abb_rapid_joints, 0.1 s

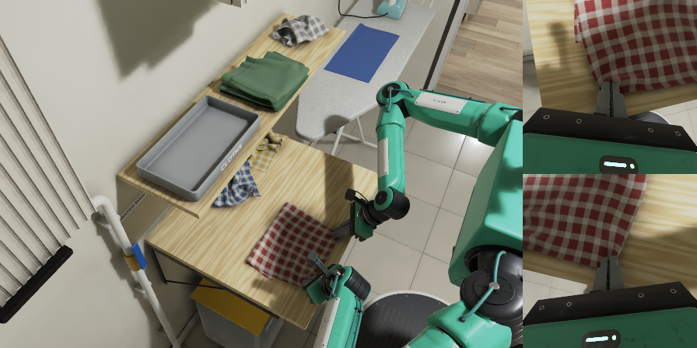R joints 71 21 -106 128 -154 85 -86, 427 18 21, 54 21 -82, 35 -94 0, 2. L joints 69 63 -106 140 21 -63 74, 433 209 22, 54 -19 -82, -35 -94 -1, 3. Torso joints 670. Base. Camera 285 716 1110, 32 -55 -77, -87 -50 -1
T_ROB_R: MoveAbsJ [70.7,20.9,-105.9,128.0,-153.8,85.3,-86.1], vmax, fine, tool0;
T_ROB_R: g_MoveTo 1.8;
T_ROB_L: MoveAbsJ [68.8,63.3,-105.8,139.7,21.4,-62.9,73.8], vmax, fine, tool0;
T_ROB_L: g_MoveTo 2.5;
Set_torso [670.3];
Set_base [0.0,0.0,0.0];

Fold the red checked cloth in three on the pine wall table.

T_ROB_R: MoveAbsJ [70.7,20.9,-105.9,128.1,-153.7,85.4,-86.1], vmax, fine, tool0;
T_ROB_R: g_MoveTo 39.8;
T_ROB_L: MoveAbsJ [68.8,63.4,-105.8,139.7,21.6,-62.8,73.7], vmax, fine, tool0;
T_ROB_L: g_MoveTo 40.5;
